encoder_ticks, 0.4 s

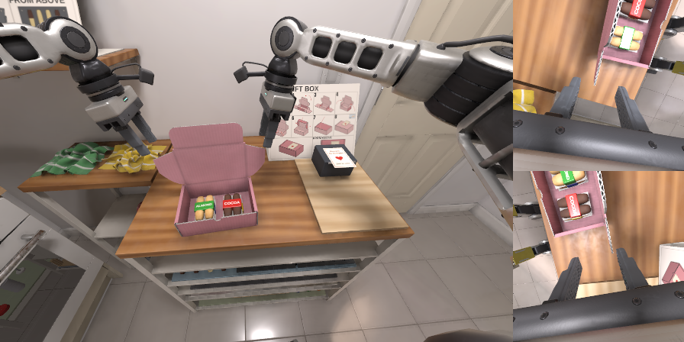R joints 102 30 -90 79 107 -89 -39, 511 -107 229, -1 20 -98, 100 -1 -1, 50. L joints 109 38 -103 75 114 -86 -55, 529 193 230, -1 -21 -98, -100 1 0, 50. Torso joints 447. Base. Head -10 42. Camera 123 -14 467, 73 -13 -67, -17 -98 0
3204,2387,1022,2946,3261,1036,1604,50,3283,2478,880,2902,3348,1070,1428,50,447,0,0,2048,1935,2526

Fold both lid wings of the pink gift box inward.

3205,2361,1013,2888,3262,1039,1569,50,3283,2479,880,2901,3348,1070,1427,50,447,0,0,2048,1935,2526
